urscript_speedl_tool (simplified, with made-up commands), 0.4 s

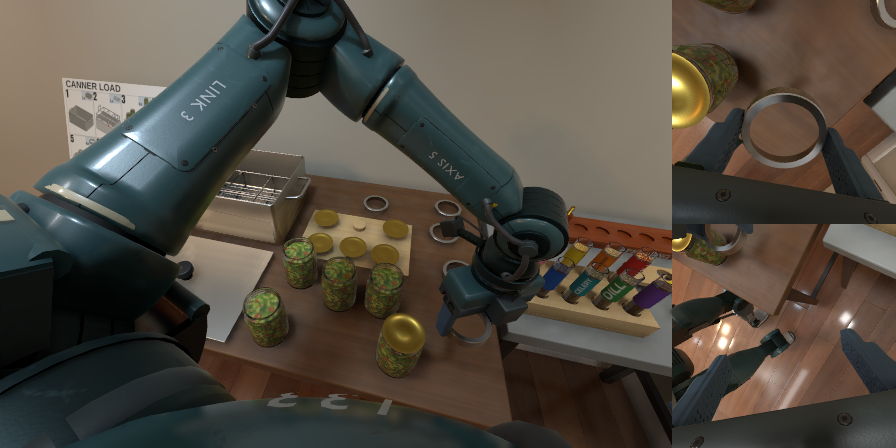R 365 307 91, -35 92 18, 87 24 44, 99. L 203 408 216, 1 100 1, 97 -1 23, 71. Base. Head 33 43. Camera 519, 0 68 73, 100 0 0

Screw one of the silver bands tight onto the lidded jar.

right: speedl(in_tool([0.125, -0.129, 0.186, 0.46, 0.94, -0.72]), a=5)
right: rq_move(43)
left: speedl(in_tool([-0.003, -0.182, -0.106, 0.01, 0.01, -0.67]), a=5)
left: rq_move(124)
set_base([0.000, 0.000, 0.000])
set_head([0.00, 0.00])
